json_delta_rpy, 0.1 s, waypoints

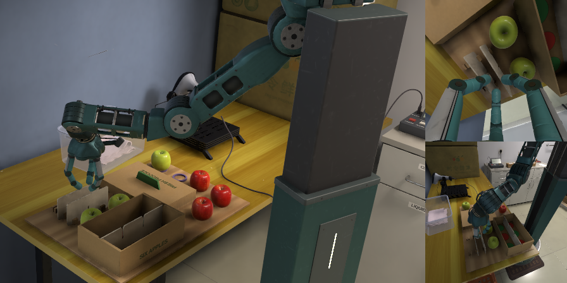R 408 375 852, 0 0 -100, -75 66 0, 24, tips 0 -20 153, 17 10 152, -17 10 153. Base. Camera -961 928 1714, 74 -52 -44, -54 -84 9

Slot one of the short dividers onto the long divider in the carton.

{"arm": {"position": {"x": 0.0, "y": 0.0, "z": -2.0}, "rotation": {"roll": 0.3, "pitch": -0.4, "yaw": 0.7}, "thumb": {"thumb_x": 0.0, "thumb_y": -0.1, "thumb_z": -0.5}, "index": {"index_x": -0.8, "index_y": -0.1, "index_z": -0.3}, "middle": {"middle_x": 0.8, "middle_y": -0.1, "middle_z": -0.3}}, "base": {"forward": 0.2, "left": 0.0, "turn_left": 0.0}}
